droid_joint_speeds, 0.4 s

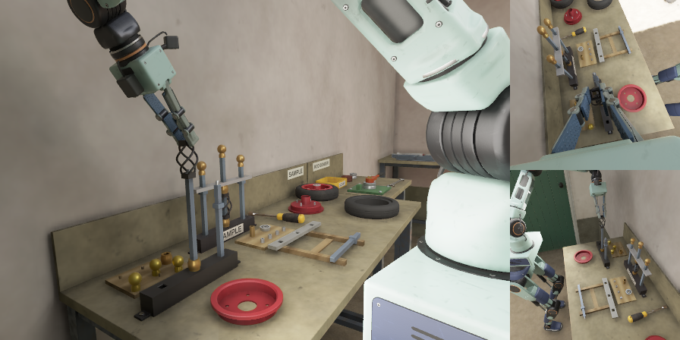R joints -61 41 -55 77 -3 79 91, 552 97 340, 10 -57 -81, -98 -21 2, 21. Torso joints 392. Base. Camera -63 459 369, 73 -67 -15, -68 -74 -3

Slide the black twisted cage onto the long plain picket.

[-0.01, 0.05, 0.03, 0.11, 0.02, -0.13, 0.05, 1.00, 0.000, 0.000, 0.000, 0.000]
